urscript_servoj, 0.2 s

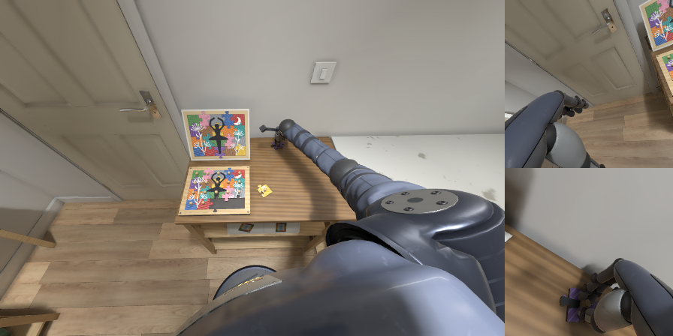R joints 36 34 -30 56 20 -51 42, 649 -443 22, 0 0 -100, 87 -50 0, 7, tips 15 34 125, 24 55 126, 6 57 126, -10 40 65, -21 39 59. L joints 48 117 -36 143 89 -55 42, 351 356 385, 0 0 -100, -100 0 0, 96, tips 15 12 123, 21 -106 124, 4 -106 125, -13 -107 122, -28 -104 102. Torso joints 796. Base. Head -26 54. Camera 116 -32 698, 53 -26 -81, -44 -90 0
servoj([0.6199, 0.5905, -0.5287, 0.9731, 0.3460, -0.8894, 0.7360]) # right
rq_move(238) # right
set_thumb([0.015, 0.034, 0.125]) # right
set_index([0.024, 0.055, 0.126]) # right
set_middle([0.006, 0.057, 0.126]) # right
set_ring([-0.010, 0.040, 0.065]) # right
set_little([-0.021, 0.039, 0.059]) # right
servoj([0.8383, 2.0417, -0.6356, 2.4900, 1.5461, -0.9576, 0.7299]) # left
rq_move(0) # left
set_thumb([0.015, 0.012, 0.123]) # left
set_index([0.021, -0.106, 0.124]) # left
set_middle([0.004, -0.106, 0.125]) # left
set_ring([-0.013, -0.107, 0.122]) # left
set_little([-0.028, -0.104, 0.102]) # left
set_torso([0.796])
set_base([0.000, 0.000, 0.0000])
set_head([-0.4513, 0.9425])

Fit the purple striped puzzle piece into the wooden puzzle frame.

servoj([0.6188, 0.6028, -0.5236, 1.0063, 0.3518, -0.9168, 0.7366]) # right
rq_move(247) # right
set_thumb([0.015, 0.037, 0.124]) # right
set_index([0.024, 0.054, 0.125]) # right
set_middle([0.006, 0.056, 0.126]) # right
set_little([-0.021, 0.039, 0.058]) # right
servoj([0.8390, 2.0426, -0.6363, 2.4904, 1.5464, -0.9571, 0.7295]) # left
set_base([0.000, 0.000, -0.0003])
